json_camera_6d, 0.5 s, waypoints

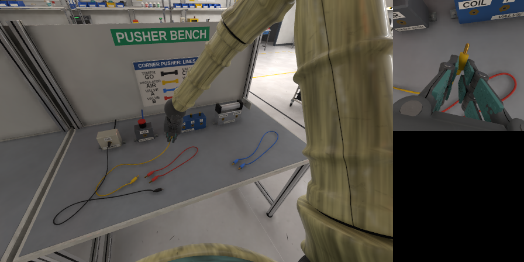R -129 30 770, -21 50 84, 98 18 13, 12. Base. Camera 1427, 0 -78 -63
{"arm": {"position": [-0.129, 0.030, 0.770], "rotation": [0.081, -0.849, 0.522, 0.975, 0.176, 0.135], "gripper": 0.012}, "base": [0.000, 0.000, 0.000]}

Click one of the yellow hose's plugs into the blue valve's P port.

{"arm": {"position": [-0.063, 0.010, 0.827], "rotation": [-0.268, -0.700, 0.662, 0.962, -0.159, 0.222], "gripper": 0.000}, "base": [0.000, 0.000, 0.000]}
